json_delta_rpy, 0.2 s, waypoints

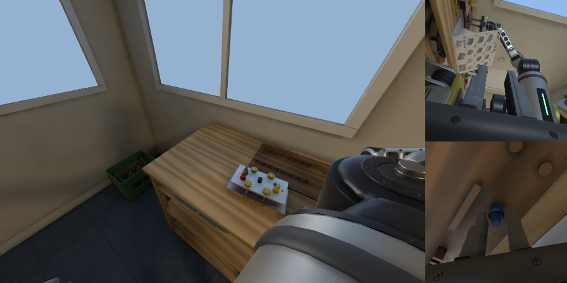R 8 -654 820, 0 0 -100, -88 48 0, 24. L 302 102 1001, -32 -95 0, -1 0 100, 25. Base. Camera 105 -58 1326, 60 -54 -59, -67 -75 0

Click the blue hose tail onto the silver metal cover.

{"right": {"position": {"x": 0.0, "y": 0.0, "z": 1.0}, "rotation": {"roll": 0.0, "pitch": 0.1, "yaw": 0.0}, "grip": 0.00}, "left": {"position": {"x": -0.1, "y": -0.2, "z": 0.1}}, "base": {"forward": -0.1, "left": 0.0, "turn_left": 0.0}}
